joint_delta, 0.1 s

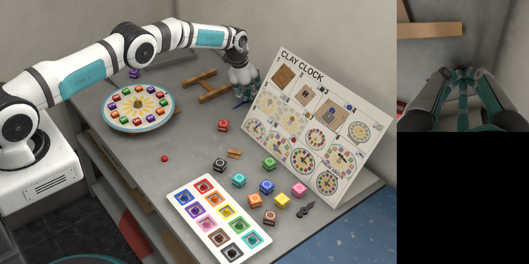R joints -9 81 36 -8 51 69, 843 92 804, 23 -8 -97, 54 -82 19, 8, tips 0 -10 146, 11 -3 147, 7 10 147, -7 11 147, -11 -3 146. Torso joints 718. Base. Camera -1 -877 1838, 39 61 -69, 82 -57 -3

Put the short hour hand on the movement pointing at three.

R499473558496473507499t500500501i499500500m499499500r500499499l500499501 B500500500
